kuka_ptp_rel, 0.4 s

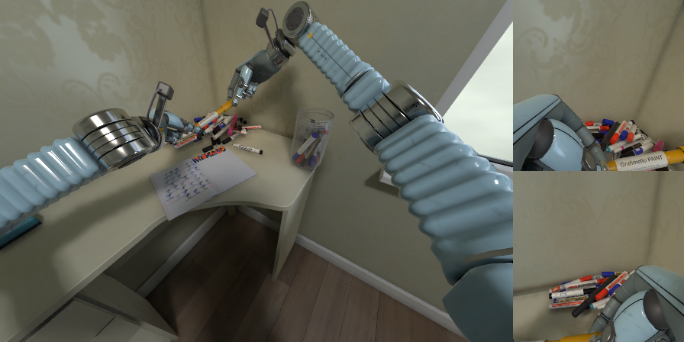R joints 101 45 -38 48 -86 78 -159, 755 -58 197, -43 49 -76, 89 38 -26, 0, tips 17 69 128, 17 99 127, 7 69 66, -10 65 57, -22 63 51. L joints 73 59 -39 122 27 -75 125, 686 63 156, 36 -74 -57, -89 -45 2, 0, tips 18 -74 127, 17 -100 128, 7 -67 79, -9 -64 57, -22 -63 50. Torso joints 175. Camera 219 -17 383, 74 -15 -66, -21 -98 0

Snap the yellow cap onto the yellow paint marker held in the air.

R: PTP_REL {A1 -1.88, A2 0.44, A3 -0.42, A4 6.00, A5 -0.71, A6 -1.72, A7 4.42}
R: SET_thumb({thumb_x -0.3, thumb_y -4.2, thumb_z 1.1})
R: SET_index({index_x -1.1, index_y 4.5, index_z 1.5})
R: SET_middle({middle_x 0.0, middle_y 0.2, middle_z -0.9})
